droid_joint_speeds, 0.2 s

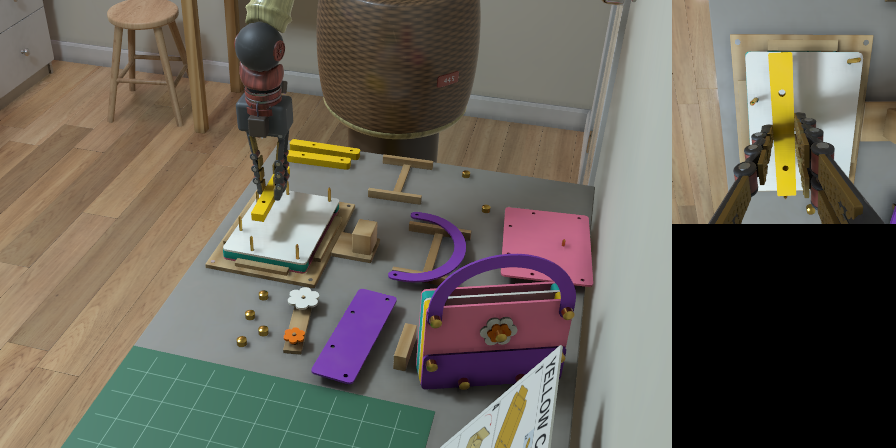R joints 60 40 32 71 1 38 -14, 362 -561 105, 0 3 -100, 73 68 2, 23. Torso joints 357. Base. Camera 1582 -1210 973, -69 45 -57, 55 84 0

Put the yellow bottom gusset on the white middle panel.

[0.09, 0.12, -0.07, -0.14, -0.02, 0.10, 0.10, 0.83, 0.000, 0.000, 0.000, 0.00]
